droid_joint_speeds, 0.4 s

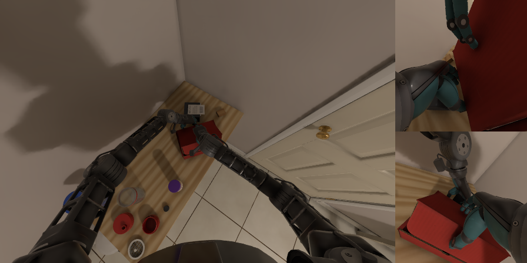R joints 15 21 -50 109 2 -73 41, 460 -25 975, 1 1 -100, 97 24 2, 80, tips 15 -4 124, 21 92 125, 4 92 125, -13 92 122. L joints 46 16 -67 54 81 -45 -51, 576 28 884, -1 0 -100, -32 95 0, 55, tips 14 -12 124, 21 -82 125, 4 -82 125, -13 -82 121. Torso joints 623. Base. Camera 217 -4 1682, 38 -3 -93, -7 -100 0

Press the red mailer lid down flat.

[-0.19, 0.06, -0.05, -0.05, -0.41, 0.41, 0.20, 0.33, 0.000, 0.013, 0.001, 0.000, 0.000, 0.000, 0.000, 0.000, 0.000, 0.000, 0.000, 0.000, 0.00, 0.00, 0.00, 0.00, 0.00, 0.00, 0.00, 0.42, 0.002, 0.001, 0.003, 0.000, 0.000, 0.000, 0.000, 0.000, 0.000, 0.000, 0.000, 0.000, 0.000, 0.000, 0.000, 0.000]
